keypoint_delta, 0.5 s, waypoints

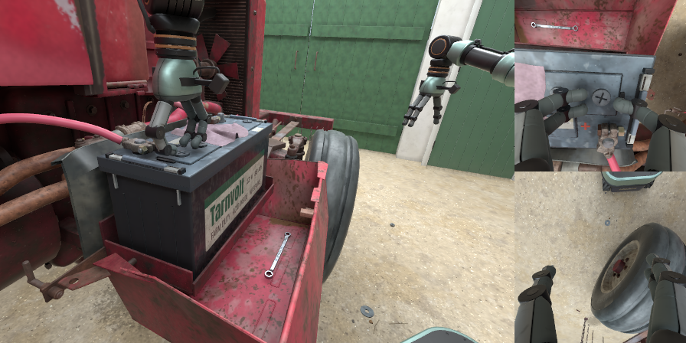R 595 168 918, 0 100 0, -92 0 -40, 126, tips 0 -75 146, 12 74 147, -12 74 147. L -122 154 429, 0 100 0, -35 0 -94, 32, tips 0 26 130, 12 -24 131, -12 -24 131. Camera 1010, 2 40 92, 100 -6 0

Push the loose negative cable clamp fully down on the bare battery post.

R499500500 L499437528529499487469499514t500505499i500495500m500494500
